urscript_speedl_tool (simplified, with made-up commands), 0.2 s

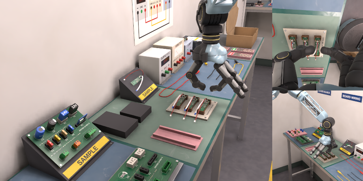R 241 436 872, -1 100 -7, 86 -3 -50, 15, tips 0 -20 158, 30 125 157, 0 18 160, -30 125 157. Camera 507, -2 44 90, 100 5 0

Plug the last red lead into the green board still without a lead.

speedl(in_tool([-0.013, -0.024, -0.178, 0.04, -0.16, -0.01]), a=5)
rq_move(194)
set_thumb([0.000, -0.041, 0.005])
set_index([0.000, 0.000, 0.000])
set_middle([0.000, 0.038, 0.000])
set_ring([0.000, 0.000, 0.000])
